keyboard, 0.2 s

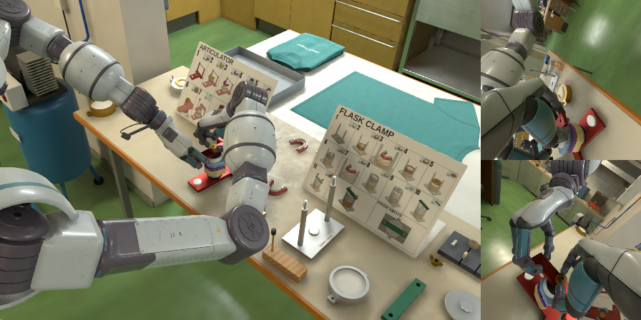R -87 926 1160, -2 100 1, -86 -2 50, 13, tips 24 34 134, 27 79 136, 8 56 88. L -142 929 1110, 45 81 37, -64 0 77, 27, tips 21 -33 153, 30 -80 155, 6 -80 154. Base. Camera 1051, 0 64 77, 100 0 0

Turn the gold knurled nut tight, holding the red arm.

R> thumb -10 1 1 index 9 -2 1 L> x15
